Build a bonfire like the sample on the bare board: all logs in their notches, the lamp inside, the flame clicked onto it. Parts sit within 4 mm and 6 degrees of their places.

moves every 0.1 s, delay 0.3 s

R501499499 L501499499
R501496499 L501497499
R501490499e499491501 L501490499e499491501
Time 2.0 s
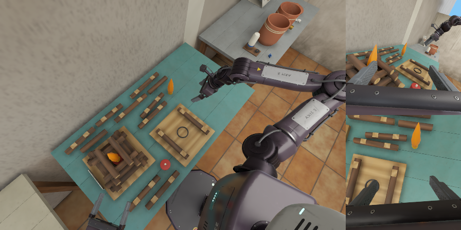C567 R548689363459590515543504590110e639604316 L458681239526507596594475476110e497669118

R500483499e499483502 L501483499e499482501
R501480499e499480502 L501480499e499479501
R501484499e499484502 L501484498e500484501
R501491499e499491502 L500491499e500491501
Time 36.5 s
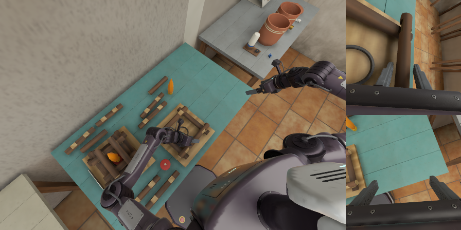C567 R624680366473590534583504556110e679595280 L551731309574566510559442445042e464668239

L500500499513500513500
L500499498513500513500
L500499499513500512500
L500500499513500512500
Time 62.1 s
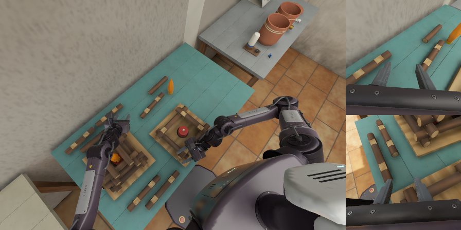C567 R525719278439572468454501589046e640659326 L449708337504560580600499496052e445650207

R477512458498486503500
R484509468499489502500
R491505479500493502500
R496502490500497501500
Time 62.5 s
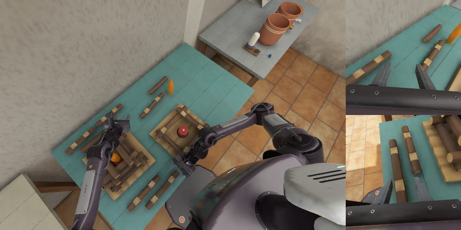C567 R514726257446568451434501575046e622671324 L449708337504561579600499496052e445650207

hold
hold
hold
hold
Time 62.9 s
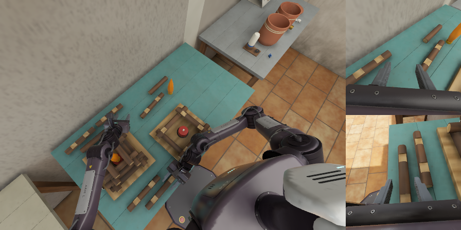C567 R510728249449567446427500568046e612675322 L450708337504561580600499496052e445650207

hold
R502499500 L502499500
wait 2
L502498500
hold
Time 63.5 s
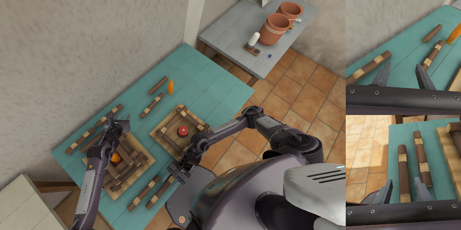C567 R510728249449567446427500568046e612675322 L450708337504560580600499496052e445650207

hold
R497508495
R493516491
R489523487
R486526486500499501492
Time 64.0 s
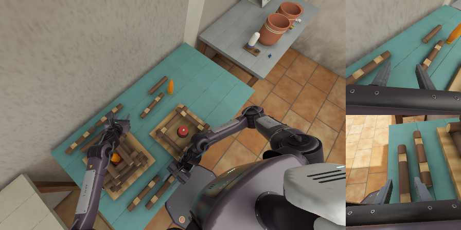C567 R510728249449567446427500568046e612675322 L450708337504560580600499496052e445650208

R489520488
R494511493500500500500
R499504497
hold
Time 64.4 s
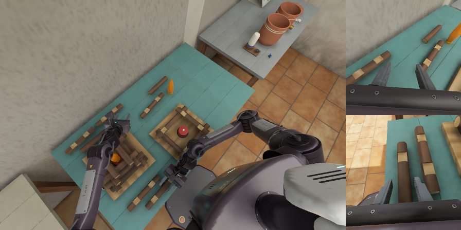C567 R505738244449567445427500568046e606680317 L450708337504561580600499496052e445650208

hold
R501500500500500500462
hold
hold
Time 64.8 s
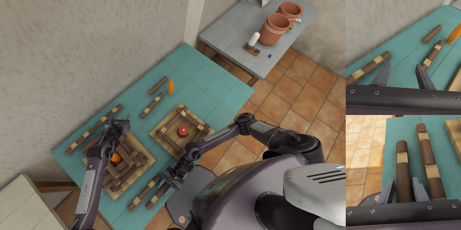C567 R503741242450567445427500568038e604681315 L450708337504561580600499496052e445650208

hold
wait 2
R501495500
R501490500500501500500
R501481504500503500500
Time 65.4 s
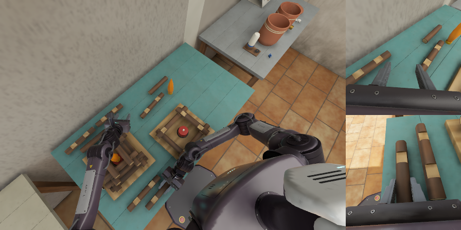C567 R503741242450567445427500568029e604681315 L450708337504560580600499496052e445650208

R503475509500506501500
R505473516500511501500
R506476522500516500500
R507481525500518500500
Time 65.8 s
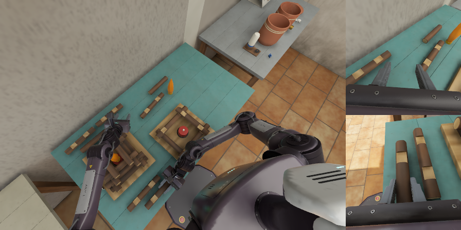C567 R503735243448567447429500570029e605680316 L450708337504560580600499496052e445650208

R507484527500519500500
R507486527500519500500
R507486528500519501500
R508487528500519501500
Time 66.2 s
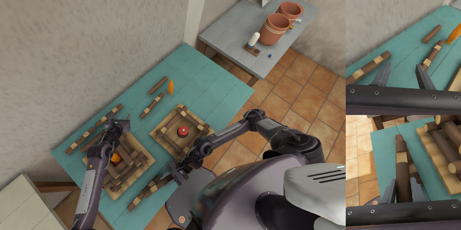C567 R505726254437567461448500585029e615678319 L450708337504560580600499496052e445650208

R508488528500519500500
R509489528500519500500
R509490528500520500500
R509491528500520500500
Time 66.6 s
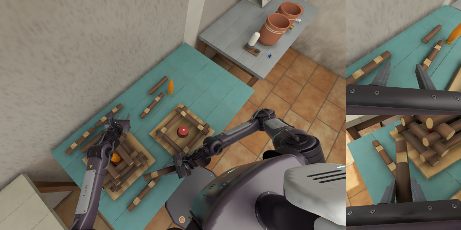C567 R508720267428567481475500597029e625676318 L450708337504560580600499496052e445650208

R509492528501519501500
R509495528501519501500
R509499528501519500500
R509501528500519500500
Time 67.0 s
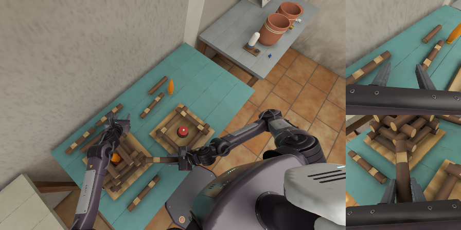C567 R510716280426567503505501600029e632675317 L450708337504561580600499496052e445650208

R510503527500519500500
R511504527501519500500e488505499
R511503527501520500500
R510503526501519500500
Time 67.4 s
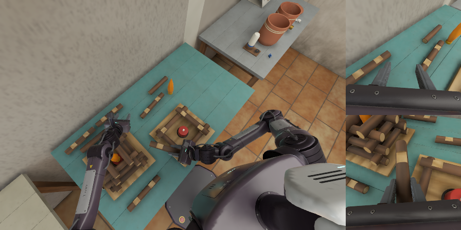C567 R514716293430567525534501594029e633675316 L450708337504561580600499496052e445650208

R509503524501517500500e477500509
R507503518501513500500e479497511
R505501512501508500500e484496510
R503500505500504500500
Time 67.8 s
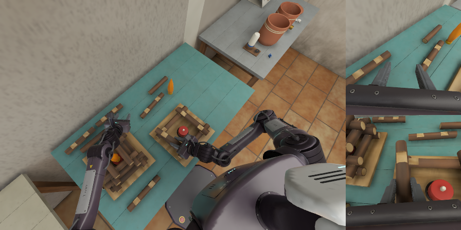C567 R518717305440567544559500581029e627677317 L450708337504561580600499496052e445650208

hold
hold
L501499499
hold
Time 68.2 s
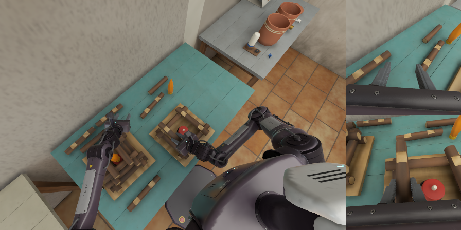C567 R519718310445567550568500574029e621675320 L450708337504561579600499496052e445650208

hold
R501498498
hold
hold
R501499498
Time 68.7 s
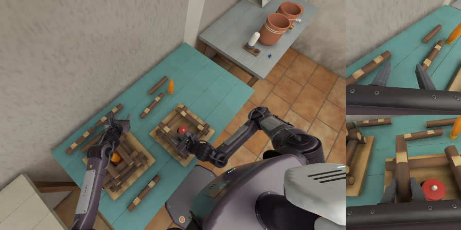C567 R519718310445567550568500574029e621675320 L450708337504561580600499496052e445650207

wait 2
R501505499
R502512499
R502517498
R502518498
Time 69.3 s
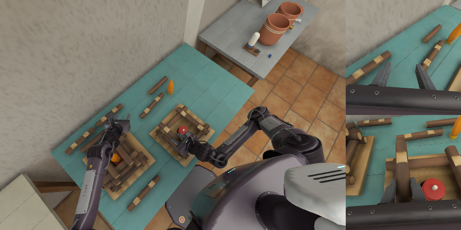C567 R519718309445567550568500574029e620675320 L450708337504561580600499496052e445650207

R502512499501500500500
R502507499
R501503499
R501501499500500500523
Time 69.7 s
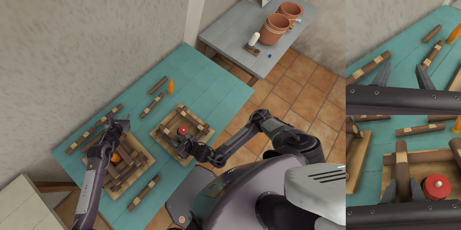C567 R519726309445567550568500573029e622677318 L450708337504561580600499496052e445650207

R501500499
hold
hold
hold
hold
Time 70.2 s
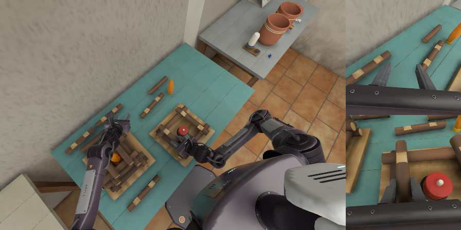C567 R519728309445567551568499574029e622678317 L450708337504561580600499496052e445650208

hold
hold
hold
hold
hold
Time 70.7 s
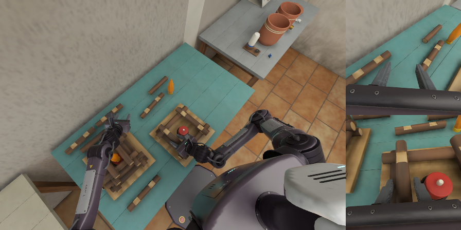C567 R519728309445567551568499574050e623678317 L450708337504561580600499496052e445650208

hold
R501495499
R501490499
R501483498500499501500
R500477496500498501503
R496477492500495500500
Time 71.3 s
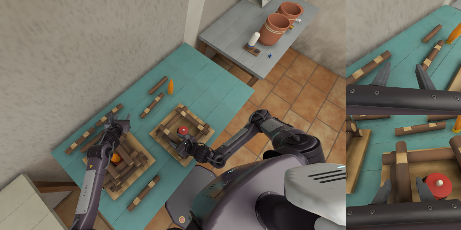C567 R519726309445567551568499574052e622677318 L450708337504561580600499496052e445650208

R492480487500491500500
R488488481500487500500
R486495476500483501500
R485500473500481501500
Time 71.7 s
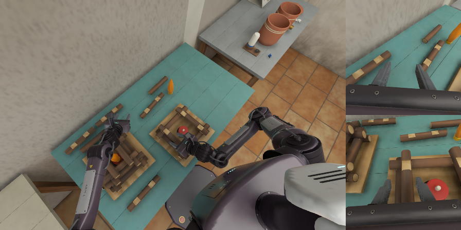C567 R517717307442566547563500578052e621676320 L450708337504560580600499496052e445650208

R485503472500481501500
R485505473500481501500
R485507473500481501500
R486508472499481500500
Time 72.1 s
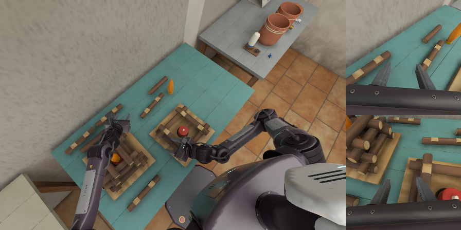C567 R511716297432566531541500591055e628676318 L450708337504560580600499496052e445650207

R486507472499481500500
R486507473500481501500
R486506473500481501500
R487506473499481500500
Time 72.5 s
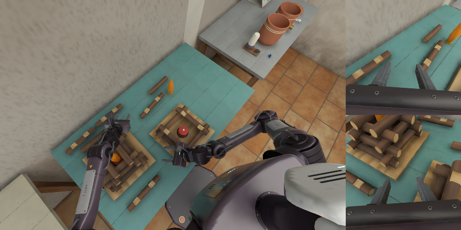C567 R505719285425566511514500599055e628677316 L450708337504561579600499496052e445650208

R487506473499481500500
R487506474500481501500
R487506474500481501500
R487506474499482500500
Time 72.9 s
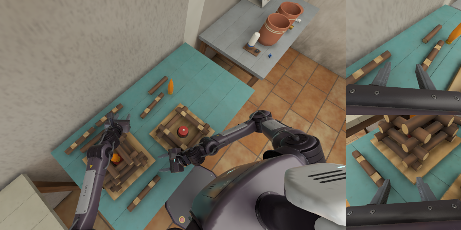C567 R498722273425565489485500599055e622678317 L450708337504561580600499496052e445650208

R488506474499482500500
R488506474500481500500
R488505475500481500500
R489505476499482500500
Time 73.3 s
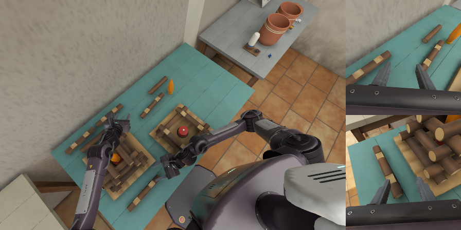C567 R493725261431565468458501591055e611679318 L450708337504561580600499496052e445650207

R491505478499484501500
R494503484500488501500
R497501489500492500500
R499500494
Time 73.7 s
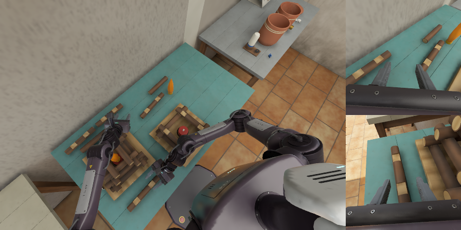C567 R487728250442564449435501576055e597678318 L450708337504561579600499496052e445650207

hold
hold
hold
hold
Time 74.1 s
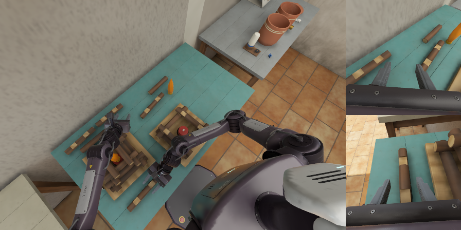C567 R486728246448564444427501569055e590676317 L450708337504561580600499496052e445650207

hold
R501500501
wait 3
R496507495
R491515491501499500500
R487522486
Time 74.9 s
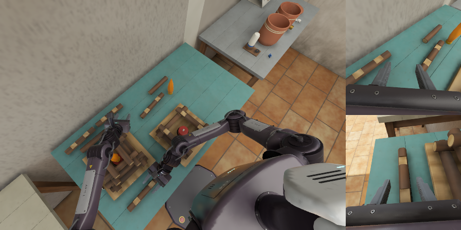C567 R486729246447564444427501569055e590676317 L450708337504561580600499496052e445650208

R485524485501499500483e482508481
R490519488e487507484
R495511493500500501500e493503491
R499504497
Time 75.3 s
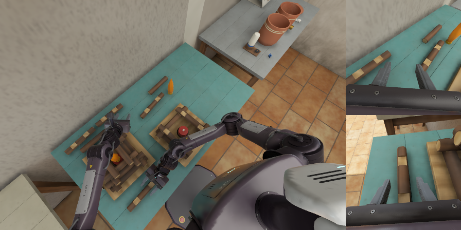C567 R482735242448564444427501568055e585678313 L450708337504561580600499496052e445650207

hold
R501499500
R501500500500500500462
hold
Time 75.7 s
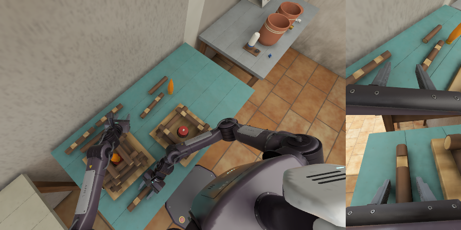C567 R478741239448564444426500568046e582680308 L450708337504560580600499496052e445650208

hold
hold
hold
hold
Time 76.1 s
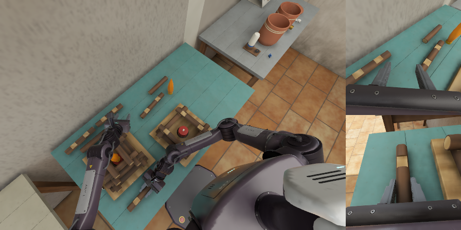C567 R478741239448564444426500568029e582680308 L450708337504560580600499496052e445650208

R501495500
R502490501
R506483504
R512479510
R521477519
R529477527
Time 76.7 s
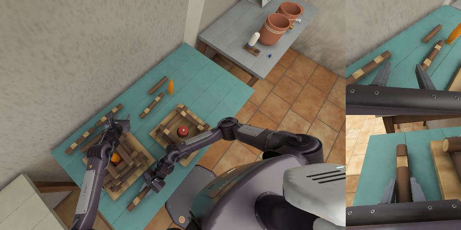C567 R479738239448564444426500568029e582680308 L450708337504560580600499496052e445650208

R533478532
R535479533
R535478534
R536478534
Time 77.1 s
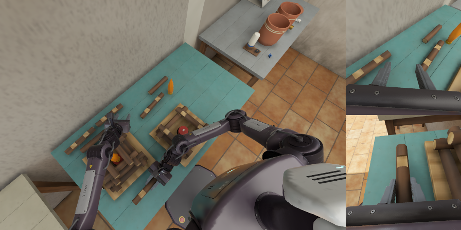C567 R488728249448564444427500568029e591676317 L450708337504560580600499496052e445650208

R536479534
R537482534
R538487535
R538491537
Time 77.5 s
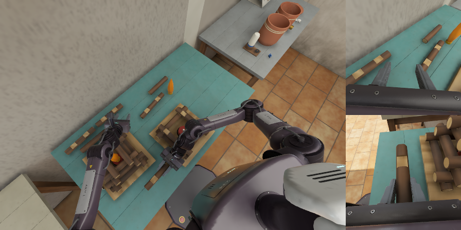C567 R503719266448564444427500568029e608669327 L450708337504560580600499496052e445650207

R538495537
R539498537
R539498537
R538499537
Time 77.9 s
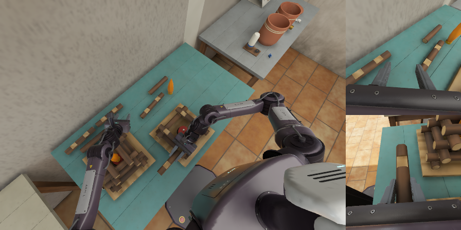C567 R519714282448564444427500568029e626660332 L450708337504560580600499496052e445650207

R536499535
R533499532500499500500
R525499524
R516499514
